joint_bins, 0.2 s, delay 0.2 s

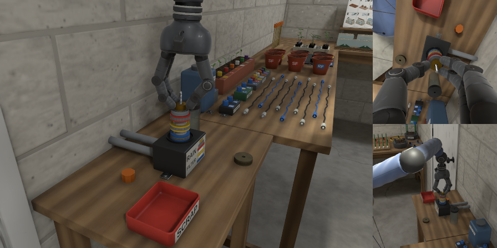R joints 121 17 -105 106 -75 24 150, 695 50 173, 4 3 -100, 87 49 5, 19, tips 0 -21 175, 15 21 178, -15 20 178. Torso joints 516. Camera 272 492 398, 61 -67 -42, -73 -68 2

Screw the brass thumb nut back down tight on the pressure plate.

132 128 121 127 137 133 56 44 128 128 128 128 129 127 128 128 128 129
